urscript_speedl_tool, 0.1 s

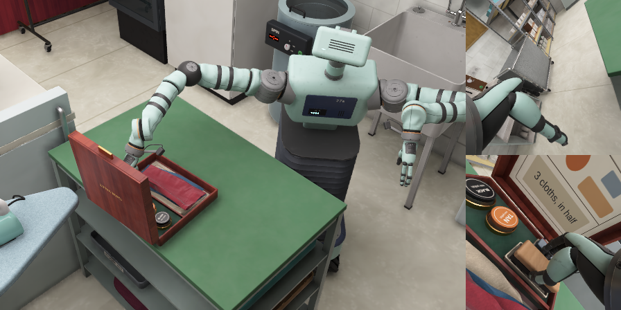R -304 1236 1201, -1 100 0, -59 0 -81, 32, tips 13 15 104, 17 60 105, 3 60 106. L 611 1163 1222, 0 100 1, 7 -1 100, 81, tips 13 11 103, 18 -89 104, 3 -90 105. Base. Camera 2100, 3 67 74, 100 -4 0

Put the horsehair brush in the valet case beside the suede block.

speedl(in_tool([0.001, 0.000, 0.020, 0.00, 0.00, 0.00]), a=5) # right
rq_move(201) # right
set_thumb([0.000, 0.000, 0.000]) # right
set_index([0.000, 0.000, 0.000]) # right
set_middle([0.000, 0.000, 0.000]) # right
speedl(in_tool([0.000, 0.000, 0.000, 0.00, 0.00, 0.00]), a=5) # left
rq_move(1) # left
set_thumb([0.000, 0.000, 0.000]) # left
set_index([0.000, 0.000, 0.000]) # left
set_middle([0.000, 0.000, 0.000]) # left
set_base([0.000, 0.000, 0.00])
